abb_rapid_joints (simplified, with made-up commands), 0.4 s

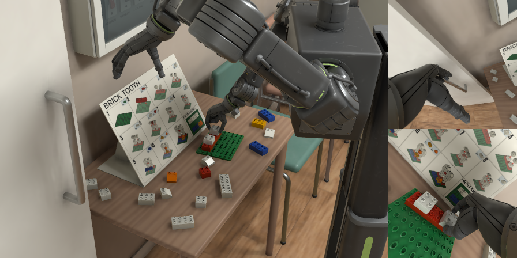R joints 2 79 -65 99 -21 -31 119, 316 -454 41, 1 0 -100, 96 -29 1, 14, tips 13 21 104, 14 58 105, 6 37 56, -8 35 49, -18 34 45. L joints 138 28 -116 117 90 -68 86, 470 53 518, 0 0 -100, -100 0 0, 81, tips 13 10 103, 18 -89 104, 3 -90 105, -11 -90 102, -24 -88 86. Torso joints 812. Base. Camera 248 1093 1058, 8 -83 -55, -100 -10 0
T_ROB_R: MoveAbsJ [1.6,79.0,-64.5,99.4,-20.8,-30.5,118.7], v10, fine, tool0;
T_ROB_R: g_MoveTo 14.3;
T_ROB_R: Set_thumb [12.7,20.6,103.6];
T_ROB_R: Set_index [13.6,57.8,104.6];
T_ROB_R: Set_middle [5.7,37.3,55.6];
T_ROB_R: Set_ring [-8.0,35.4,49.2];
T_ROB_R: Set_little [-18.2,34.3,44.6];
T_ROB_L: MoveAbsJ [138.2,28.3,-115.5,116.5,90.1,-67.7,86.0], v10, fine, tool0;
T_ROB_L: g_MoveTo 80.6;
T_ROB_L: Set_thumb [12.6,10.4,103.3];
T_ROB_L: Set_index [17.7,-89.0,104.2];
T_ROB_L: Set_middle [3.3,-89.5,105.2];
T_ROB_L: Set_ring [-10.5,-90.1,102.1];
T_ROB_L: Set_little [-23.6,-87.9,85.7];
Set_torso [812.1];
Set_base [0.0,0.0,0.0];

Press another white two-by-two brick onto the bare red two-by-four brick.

T_ROB_R: MoveAbsJ [4.7,77.8,-68.1,97.5,-21.7,-30.1,119.8], v40, fine, tool0;
T_ROB_R: g_MoveTo 0.2;
T_ROB_R: Set_thumb [17.7,59.3,83.9];
T_ROB_R: Set_index [19.8,20.3,84.0];
T_ROB_R: Set_middle [5.7,37.3,53.6];
T_ROB_R: Set_ring [-9.0,36.4,47.2];
T_ROB_R: Set_little [-18.2,35.3,42.6];
T_ROB_L: MoveAbsJ [138.0,28.0,-115.5,115.9,90.3,-67.8,85.7], v10, fine, tool0;
Set_torso [811.0];
